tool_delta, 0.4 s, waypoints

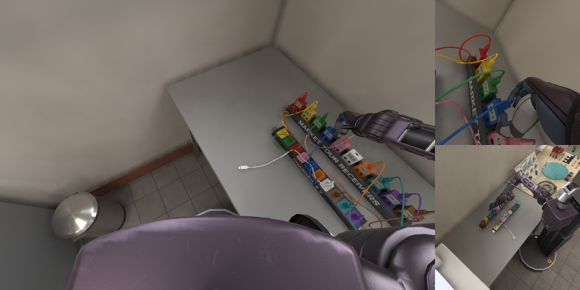R 425 530 333, 2 100 5, 33 -5 94, 14, tips 14 20 91, 14 58 91, 5 36 62, -9 34 56, -18 33 50. Base. Head 0 63. Camera 1433, 0 89 45, 100 0 0

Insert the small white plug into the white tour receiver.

R500503485499502474501t500500500i500500500m500500500r500500500l500500500 B500500500 E501500
